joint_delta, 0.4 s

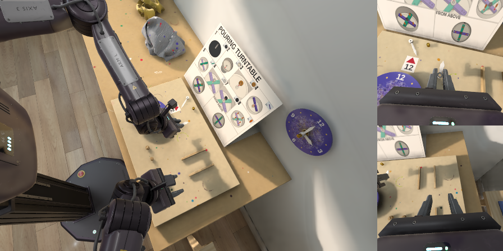R joints 70 74 -98 135 -41 -52 -54, 431 -221 124, 61 1 -79, 2 -100 0, 39. L joints 84 6 -115 88 -65 -45 1, 541 3 67, 63 9 -77, 15 -99 0, 13. Torso joints 788. Base. Camera 390 -301 767, 24 36 -90, 91 -42 7

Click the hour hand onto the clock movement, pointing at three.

R499498500499500498500500 L589628493648583602290487 B500500500
